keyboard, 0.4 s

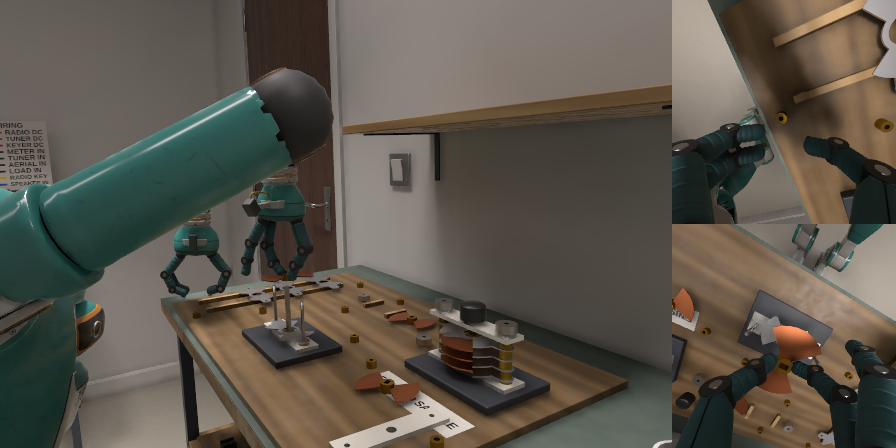R -96 196 806, -1 100 1, -86 -1 51, 44, tips 0 -16 145, 12 75 147, -12 15 147. L -298 283 972, -6 100 -1, 99 6 9, 37, tips 0 28 130, 12 -26 131, -12 -26 131. Base. Camera 346, -1 15 99, 100 4 0

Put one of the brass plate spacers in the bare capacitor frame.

R> f2 w1 x15 L> a8 f11 w6 e1
